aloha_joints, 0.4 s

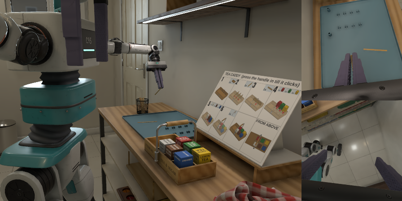R joints 164 75 -124 117 124 -115 45, 288 -359 417, 0 0 -100, 0 -100 0, 128. L joints 89 87 -94 42 125 -96 -106, 351 655 207, 25 -47 -85, -88 -48 0, 6. Torso joints 400. Base. Camera 454 -798 432, -11 97 -21, 99 11 1
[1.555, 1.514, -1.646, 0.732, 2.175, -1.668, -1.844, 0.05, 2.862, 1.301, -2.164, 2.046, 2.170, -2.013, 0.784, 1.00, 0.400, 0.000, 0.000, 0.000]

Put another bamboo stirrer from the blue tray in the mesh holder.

[1.526, 1.641, -1.640, 0.757, 2.326, -1.578, -1.705, 0.00, 2.862, 1.301, -2.164, 2.047, 2.170, -2.013, 0.784, 1.00, 0.400, 0.000, 0.000, 0.000]
